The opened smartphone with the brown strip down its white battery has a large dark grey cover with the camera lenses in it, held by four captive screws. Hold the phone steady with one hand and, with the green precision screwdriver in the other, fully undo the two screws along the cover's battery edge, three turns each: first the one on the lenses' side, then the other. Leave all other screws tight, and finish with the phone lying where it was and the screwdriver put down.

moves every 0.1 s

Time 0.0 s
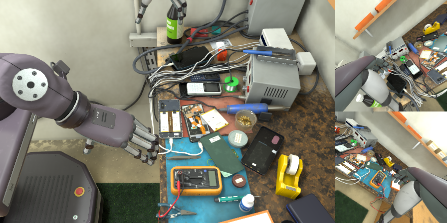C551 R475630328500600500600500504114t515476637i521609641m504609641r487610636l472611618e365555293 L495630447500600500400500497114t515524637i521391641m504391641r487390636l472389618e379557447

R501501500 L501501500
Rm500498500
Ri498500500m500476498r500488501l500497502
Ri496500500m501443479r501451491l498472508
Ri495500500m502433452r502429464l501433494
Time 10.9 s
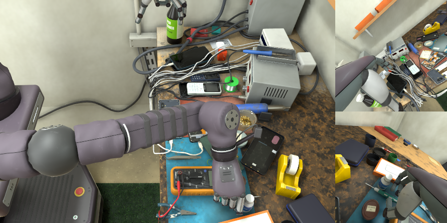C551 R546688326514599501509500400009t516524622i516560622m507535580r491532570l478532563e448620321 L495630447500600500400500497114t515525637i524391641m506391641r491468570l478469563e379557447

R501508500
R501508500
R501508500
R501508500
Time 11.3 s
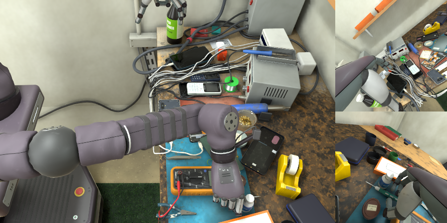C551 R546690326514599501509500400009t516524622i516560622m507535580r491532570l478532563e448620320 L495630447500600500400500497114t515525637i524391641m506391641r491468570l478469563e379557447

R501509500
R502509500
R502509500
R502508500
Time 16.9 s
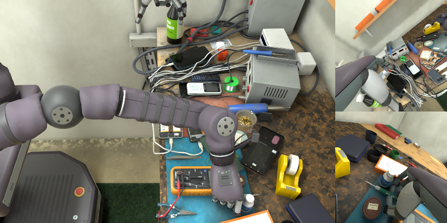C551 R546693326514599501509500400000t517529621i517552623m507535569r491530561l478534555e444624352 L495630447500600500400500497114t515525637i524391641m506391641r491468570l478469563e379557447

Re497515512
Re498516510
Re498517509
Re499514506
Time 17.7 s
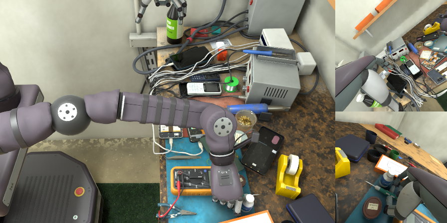C551 R546693326514599501509500400000t517529621i517552623m507535569r491530561l478534555e443636355 L495630447500600500400500497114t515525637i524391641m506391640r491468570l478469563e379557447

R501494500 L502502495500502500500t500489502i500512500m500512500
R499483500 L504501490500504500500m500512500
R497467500500499500500 L505501484500506500500t500486501i500511500m500512500
R495455500499498500500 L505501482500506500500t500487500i500512500m500512500
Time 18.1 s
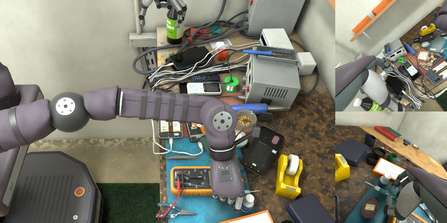C551 R545685326514599501509500400000t517529622i517552623m507535569r491530561l478534555e443635357 L496630443500600500400500502090t515510640i524404641m506405640r491468570l478469563e380557447

R492451503497492498500e482468531 L505501479500507500500t500487500i500512500m500512500
R490454506494485497500 L506501477500508500500t500488500i500512500m500512500
R488466511491477495500 L507501475500509500500t500488500i500512500m500512500
R488478512488472494500 L507501475500510500500t500489500i500512500m500512500
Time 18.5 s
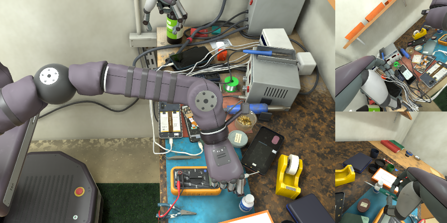C551 R542670329519598497530492405000t517529622i517552623m507535569r491530561l478534555e435624369 L497630435500600500401500512058t515494640i524421641m506421641r491468570l478469563e382558446

R487489513487469493500 L507501473500510500500t500492500i500512500m500512500
R487493512487469493500 L507501474500510500500t500495500i500512500m500512500
R487493511487469493500 L507501473500510500500t500496500i500512500m500512500
R488493511487469493500 L507501473500510501500t500495500i500506500m500505500
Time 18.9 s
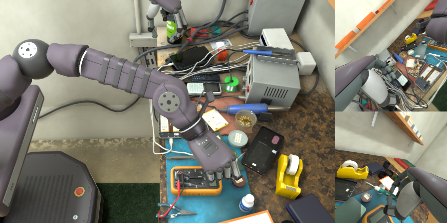C551 R537666333530595492562474426000t517529622i517552623m507535569r491530561l478534555e420618385 L499630426500600500403500524036t515487640i524436641m506436641r491468570l478469563e385559445

R488494512487468493500 L508501474500510500500t500494500i500505500m500504500
R488494511487468493500 L508501473500510500500t500493500
R488494511488468493500 L507502474500509500500t500495499i499505499m500505499r500500499
R488494511488469493500 L507502473500509500500t500498500i500501500m501501500r499500500
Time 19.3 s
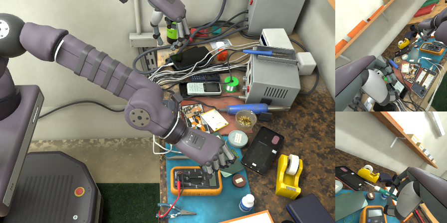C551 R533663337541591491582459461000t517529622i517552623m507535569r491530561l478534555e410601385 L502630417500600500407500536024t515480639i523440640m506440640r491468570l478469563e390560444

R488494511488469493500 L507503474500510500500t500493499i499503499m500504499r500500499l500500499
R488493512488468493500 L507502473500510500500t501482496i499507497m500508497r500499497l500499497
R489492512488467492500 L507503474500510500500t500499500i500498500m500499500r501500500l499500500
R490491513488467492500 L508503473500510500500m500496501r500500501l500500501
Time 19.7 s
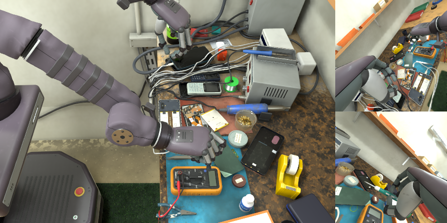C551 R529660342552585495585448503000t517529622i517552623m507535569r491530561l478534555e408576363 L504630407500600501412500548013t516471638i523442639m506443639r492467569l478468561e394561442

R490493513487469491500 L508504474500509500500i501494502
R490495514486471489500 L507504474499509500500
R490498515484473486500 L507505474499510500500
R491501515482475483500 L507504475500510500500
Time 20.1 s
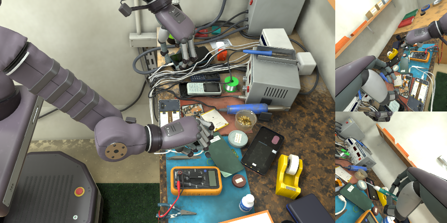C551 R525657348565576500569441542000t517529622i517552623m507535569r491530561l478534555e409568347 L506631398500600500419500558024t515478639i524439641m506439640r491468570l478468562e400563441

R491503515482477481500 L507505475500510500500
R491504515481478481500e508509510 L507505474500509500500
R492503515482479481500e509511512 L507506474500510500500
R492503515481479480500 L507506474500510500500
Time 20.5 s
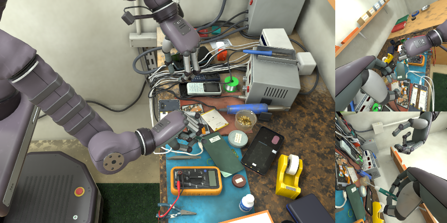C551 R522657354581558504538442572000t517529622i517552623m507535569r491530561l478534555e411571350 L508633388500600500426500568024t515478639i524439641m506439640r491468570l478468562e405566438

R492504514482479480500 L507505475500510500500
R492503514482478480500 L507506475500509501500
R493503514482478481500 L507505476499509500500
R493503514481478481500 L507505477499508500500
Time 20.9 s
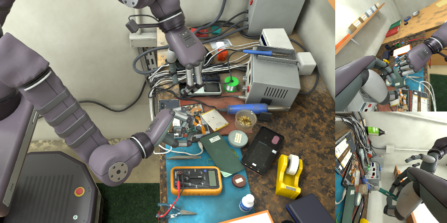C551 R520656360591539516503456590000t517529622i517552623m507535569r491530561l478534555e416576354 L510635379500600500435500576024t515478639i524439641m506439640r491468570l478468562e412570435

R493503514481479481500e510516512 L506504479500508500500
R493503514481479480500e509514509 L506504480500508500500
R494503514482479481500e508512505 L506504482500507500500
R496502512483480483500 L505504484500506500500
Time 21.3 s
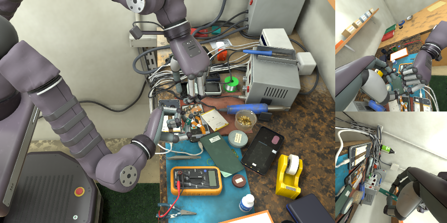C551 R517656366592522533470482594000t517529622i517552623m507535569r491530561l478534555e420582357 L512635372500600500442500582024t515478639i524439641m506439640r491468570l478468562e417574433

R496501510486483485500 L504504485500505500500
R497501509488486488500 L504503487500505500500
R498501506492491492500 L503503491
R500502503
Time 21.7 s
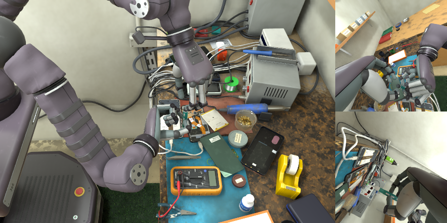C551 R515656369588515545455500589000t517529622i517552623m507535569r491530561l478534555e421585359 L513636368500600500447500585024t515478639i524439641m506439640r491468570l478468562e420576430

hold
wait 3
L502502500
L503503500
hold
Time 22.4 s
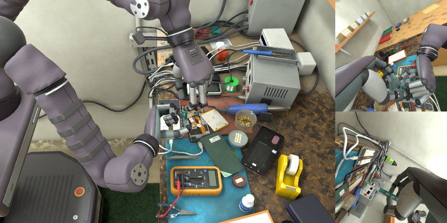C551 R515655369588515545454500589000t517529622i517552623m507535569r491530561l478534555e422585359 L513636368500600500447500585024t515478639i524439641m506439640r491468570l478468562e420576430

hold
hold
L501508500
L502516500500500499500
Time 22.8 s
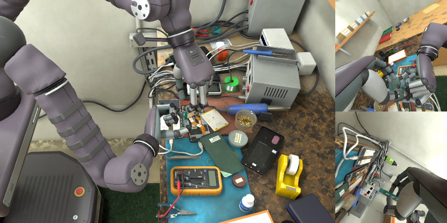C551 R515655369588515545454500589000t517529622i517552623m507535569r491530561l478534555e421585359 L513638368500600500447500585024t515478639i524439641m506439640r491468570l478468562e420577430

L502523500
L502525500
L501523500
L501520500
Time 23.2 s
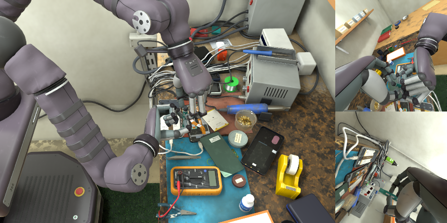C551 R515655369588515545454500589000t517529622i517552623m507535569r491530561l478534555e421585359 L514646368501600500447500585024t515478639i524439641m506439640r491468570l478468562e421578431

L501513500
hold
hold
hold
Lt500495500i500505500m500505500
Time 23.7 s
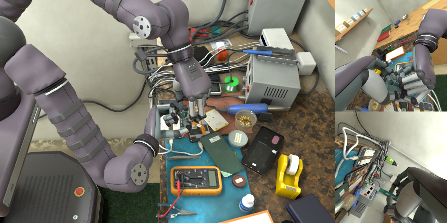C551 R515655369588515545454500589000t517529622i517552623m507535569r491530561l478534555e421585359 L514648368501600500447500585024t515478639i524439641m506439640r491468570l478468562e421578431

hold
Li500505500m500505500
Lt500496500i500505500m500505500
Li500505500m500505500
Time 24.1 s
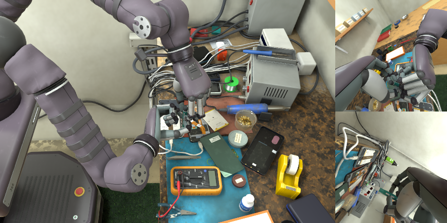C551 R515655369588515545454500589000t517529622i517552623m507535569r491530561l478534555e421585359 L514648368501600500447500585011t515472639i524446641m506446640r491468570l478468562e421578431

Lt500497500i500505500m500505500
Lt500496500i500505500m500505500
Lt500501500i500501500m500505500
Lm500505500
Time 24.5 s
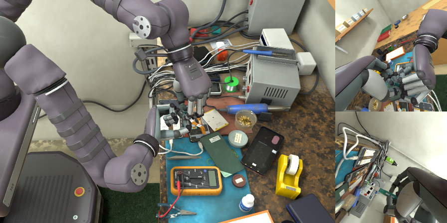C551 R515656369588515545454500589000t517529622i517552623m507535569r491530561l478534555e421585359 L514648368501600500447500585006t515471640i524448641m506452641r491468570l478468562e421578431

Lt500495499i499504498m500501499
Lt501489497i499506497m500502497r500500496l500500497
Lt501489497
Li498507498m500504498l500500497
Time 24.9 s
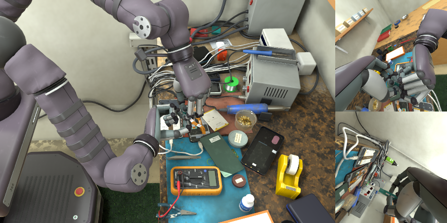C551 R515655369588515545454500589000t517529622i517552623m507535569r491530561l478534555e421585359 L514648368501600500447500585002t515468639i525448641m506453638r491467566l478468560e421578431

Lt501492498m500502499r500499496l500499497
Li498508497m500501500l500499497
Li498509496r500499497l500499497
Lm500500501r500499497l500499497
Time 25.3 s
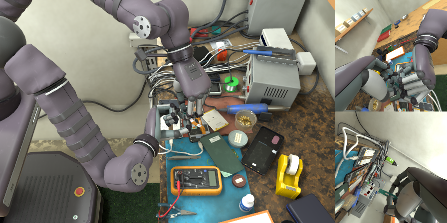C551 R515655369588515545454500589000t517530621i517552623m507535569r491530561l478534555e421585359 L514648368501600500447500585001t514468639i525449641m506455638r491466563l478467556e421578431

Rr500499500
Lt502494499i498506498
Lt501498499i499502499r500500501l500500501
Lt500501500i500499500m500499499r500501502
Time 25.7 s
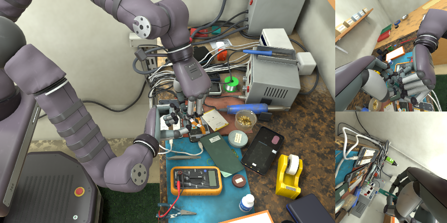C551 R515656369588515545454500589000t517530621i517552623m507535569r491529561l478534555e421585359 L514648368501600500447500585002t514469639i525448641m506454639r491466561l478467555e421578431

Lt500503500i500497500m500496500
Lt500505500i500495500m500494500
Lt501509500i500490499m500486501r500501504l500501503
Lt501505500i499492499m500485501r500501505l500502505
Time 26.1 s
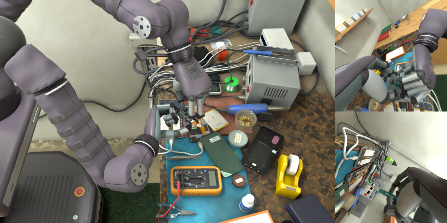C551 R515655369588515545454500589000t517530621i517552623m507535569r491529561l478534555e421585359 L514648368501600500447500585018t515476639i525441641m506444639r491467564l478467557e421578431

L501501499i499496499m500491501r500501506l500501505
Li499500500m500498501l500501504
Lt500500501l500500502
Lr500500501
Li500501500r500500501
hold
L500501499
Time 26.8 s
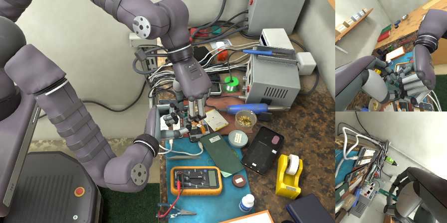C551 R515655369588515545454500589000t517530621i517552623m507535569r491529561l478534555e421585359 L514648368501600500447500585022t515477640i524439640m506439640r491468570l478468562e421578431

L499501499
hold
hold
hold
Lt500494499i500505500m500504500
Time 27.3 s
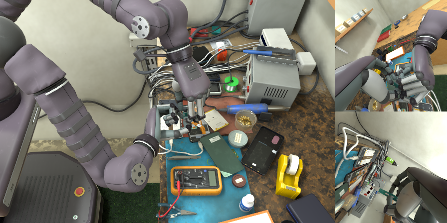C551 R515655369588515545454500589000t517530621i517552623m507535569r491529561l478534555e421585359 L513648368501600500447500585022t515477640i524440640m506439640r491468570l478468562e421578431

hold
Lt500495500i500505500m500505500
Lt500497500i500505500m500505500
Lt500497500i500505500m500505500
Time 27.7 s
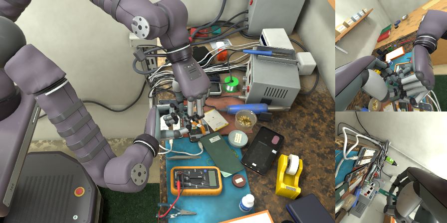C551 R515655369588515545454500589000t517530621i517552623m507535569r491529561l478534555e421585359 L513648368501600500447500585010t515471639i524446641m506445640r491468570l478468562e421578431

Lt500496500i500505500m500505500
Lt500496500i500505500m500502500
Lt500500499i500501500m500501500
Lt500495498i499502498m500503498r500500499l500500499
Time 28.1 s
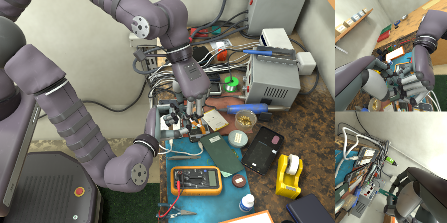C551 R515656369588515545454500589000t517530621i517552623m507535569r491529561l478534555e421585359 L513648368501600500447500585006t515470640i524450641m506447641r491468570l478468562e421578431

L501502500t501489497i498504497m500505497r500500496l500500497
Lt501490498i499504498
Lr500500496l500500497
Lr500499496l500499497
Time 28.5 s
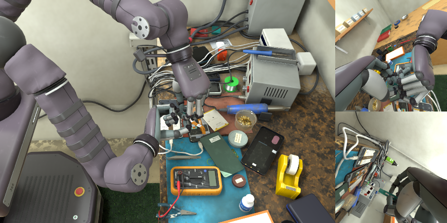C551 R515655369588515545454500589000t517530621i517552623m507535569r491529561l478534555e421585359 L513648368501600500447500585004t515468639i524450640m506448640r491468566l478468559e421578431

Ll500499497
Lr500499497l500499497
Lr500499497l500499497
Lr500503499
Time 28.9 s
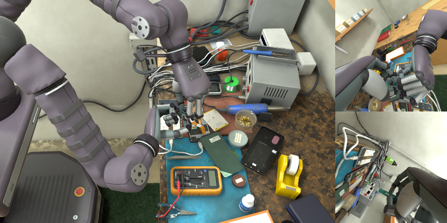C551 R515655369588515545454500589000t517530621i517552623m507535569r491529561l478534555e421585359 L513648368501600500447500585004t515468639i524450640m506448640r491466562l478467555e421578431

Lr500503499
hold
Lr500502500
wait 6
Rt500501500i500498499
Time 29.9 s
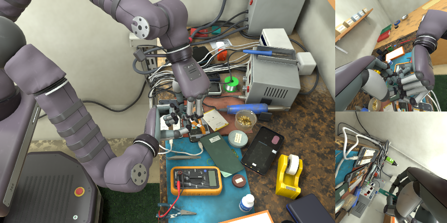C551 R515655369588515545454500589000t517530621i517552623m507535569r491529561l478534555e421585359 L513648368501600500447500585004t515468639i524450640m506448640r491471561l478467554e421578431

Rt499500500i500499500
Rt500498500i500502500
Rt500495501i500505500
Rt499489501i499513499m500500503r500501503l500499502
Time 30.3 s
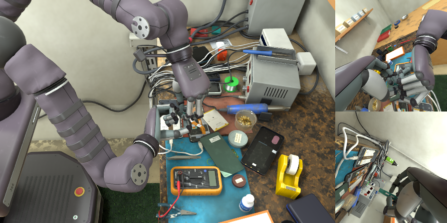C551 R515655369588515545454500589004t517526622i517555623m507535569r491529561l478534555e421585359 L513648368501600500447500585004t515468639i524450640m506448640r491471561l478467554e421578431

Rt498480504i498522502m500500506r500501505l500498504
Rt496480511i498522510m500500508r500501506l500498505
Rt498485510m500500507r500501505l500499505
Rt498493507i500508508r500502504
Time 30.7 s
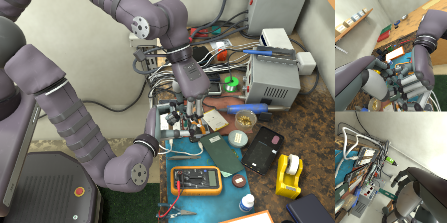C551 R515655369588515545454500589038t513504633i515579633m507535578r491531568l478532561e421585359 L513648368501600500447500585004t515468639i524450640m506448640r491471561l478467554e421578431

Rt501497502m500500503l500500502
Rr500501502
hold
Rt501500500
hold
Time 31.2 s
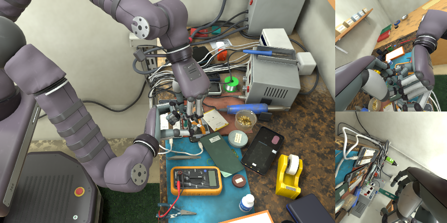C551 R515655369588515545454500589040t515503634i515582635m507535580r491532570l478532562e421585359 L513648368501600500447500585004t515468639i524450640m506448640r491471561l478467554e421578431

R496500497
R486499492
R476497488502502503500
R471498486505505508500e484481498
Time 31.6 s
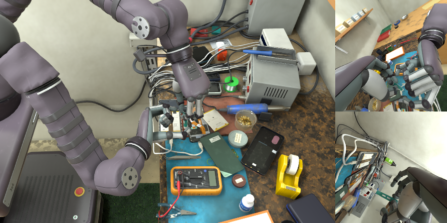C551 R509655366588516544456498590040t515503634i515581635m507535580r491532570l478532562e420583358 L513648368501600500447500585004t515468639i524450640m506448640r491471561l478467554e421578431

R475498490509509514500e481479497 L498501505
R486501496512513520500e481480496 L493501515
R495503502514516524500 L488501527
R500504504515517526500 L484501536
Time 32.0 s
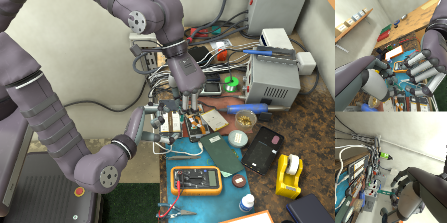C551 R504655364589532533474475593040t515503634i515581635m507535580r491532570l478532562e413576357 L510648374501600500447500585004t515468639i524450640m506448640r491471561l478467554e418576434

R500504504515517526500 L482501541
R501503503515517526500 L480501543500500501500
R501503503515517526500e480483493 L480501543
R502504502515517526500 L480502543
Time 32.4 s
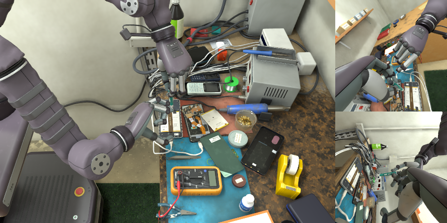C551 R504657365580555523506454589040t515503634i515581635m507535580r491532570l478532562e407569353 L502648390501600500446500584004t515468639i524450640m506448640r491471561l478467554e410571444

R502504502515517526500 L482506540
R503504502515518526500 L485513536
R503504502515518527500e484487490 L491520528500501501500
R503504501515517527500e486489489 L496524520
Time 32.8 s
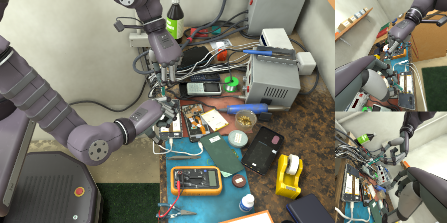C551 R503660365563575520541446573040t515503634i515581635m507535580r491532570l478532562e402565350 L497652402501600500447500585004t515468639i524450640m506448640r491471561l478467554e404569450

R503504501515517526500e489490487 L500520511
R503504501515517526500e492490484 L501512505
R503505501515517526500
R504505500515517526500 L501502500
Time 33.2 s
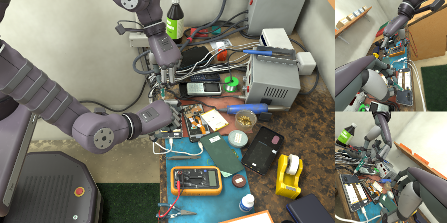C551 R503662366540588525572453552040t515503634i515581635m507535580r491532570l478532562e400562345 L497656404500600500447500585004t515468639i524450640m506448640r491471561l478467554e404571452

R504506499515518526500
R504506499515518526500
R504506499515517526500
R503507499515517526500
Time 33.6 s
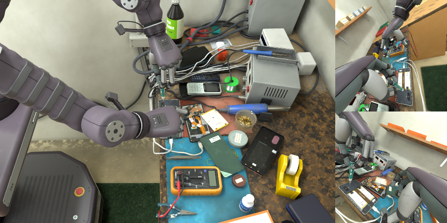C551 R503664367516592536593473526040t515503634i515581635m507535580r491532570l478532562e402561335 L497656404500600500447500585004t515468639i524450640m506448640r491471561l478467554e404571452

R504510501515517525500
R504515504514516524500
R506523511511513519500
R507532520507508512500
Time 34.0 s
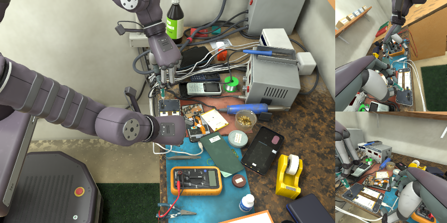C551 R503670370499587549600498505040t515503634i515581635m507535580r491532570l478532562e409563324 L497656404500600500447500585004t515468639i524450640m506448640r491471561l478467554e404571452

R507537526e520518537
R507535525
R505526518
R504514509
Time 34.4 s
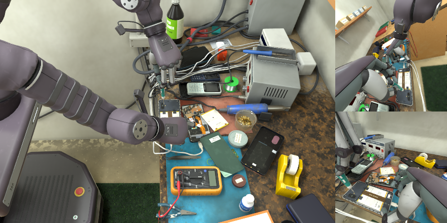C551 R505681378498587550600500504040t515503634i515581635m507535580r491532570l478532562e416570336 L497656404500600500447500585004t515468639i524450640m506448640r491471561l478467554e404571452

R502506503
hold
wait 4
R500501500
hold
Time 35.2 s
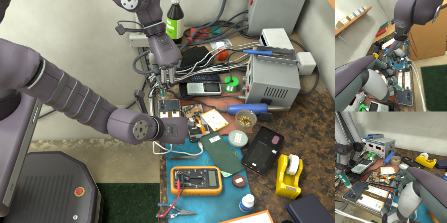C551 R505681379498587550600500504040t515503634i515581635m507535580r491532570l478532562e416571338 L497656404500600500447500585004t515468639i524450640m506448640r491471561l478467554e404571452

hold
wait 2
R501503500
R501504500
R500506500
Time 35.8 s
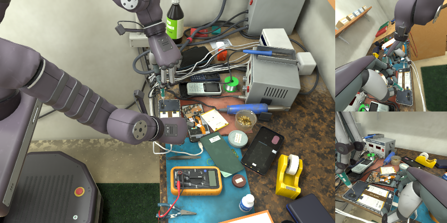C551 R505682379498587550600500504040t515503634i515581635m507535580r491532570l478532562e416571338 L497656404500600500447500585004t515468639i524450640m506448640r491471561l478467554e404571452

R500507501
R499508501
R499508501
R499508500
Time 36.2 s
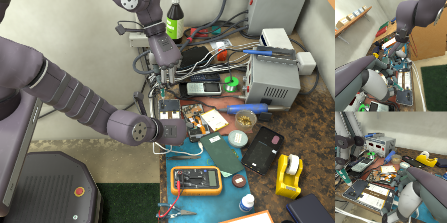C551 R504684379498587550600500504040t515503634i515581635m507535580r491532570l478532562e417572340 L497656404500600500447500585004t515468639i524450640m506448640r491471561l478467554e404571452

R500508500
R500507500
R501507500
R501508500
